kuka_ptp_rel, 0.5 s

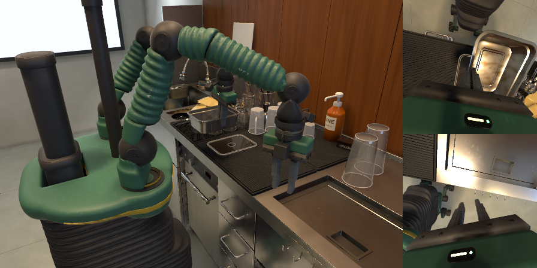R joints 27 15 -17 101 5 64 109, 368 -470 399, 0 0 -100, 42 -91 0, 30. L joints -4 28 40 88 -24 76 48, 449 -17 405, 0 13 -99, 0 99 13, 3. Torso joints 540. Base. Camera -91 -936 835, 40 82 -41, 89 -45 -4

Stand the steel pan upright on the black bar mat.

R: PTP_REL {A1 -0.24, A2 -0.28, A3 0.04, A4 0.22, A5 -0.18, A6 -0.02, A7 0.33}
L: PTP_REL {A1 0.34, A2 -0.19, A3 0.04, A4 0.26, A5 0.14, A6 -0.19, A7 -0.25}
L: GRIP(0.0)
SET_base({forward -0.9, left -114.0, turn_left 0.00})
